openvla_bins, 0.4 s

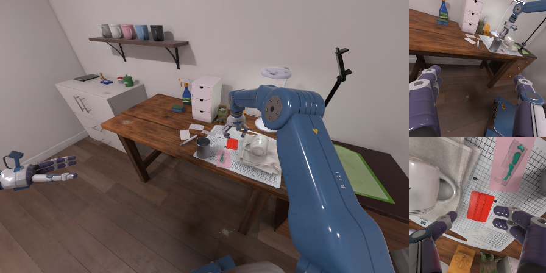R 168 -2 777, 9 72 68, -99 10 2, 62, tips 0 -46 144, 12 33 135, -12 33 134. L -496 115 513, 72 -9 68, 68 22 -70, 126, tips 0 75 145, 12 -74 147, -12 -74 147. Camera 583, 1 -77 -64

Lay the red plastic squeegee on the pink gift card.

130 128 147 138 154 170 78 128 139 118 128 124 128 128 126 128 128 128 128 128 128 128 255 128 128 128 128 128 128 128 128 128
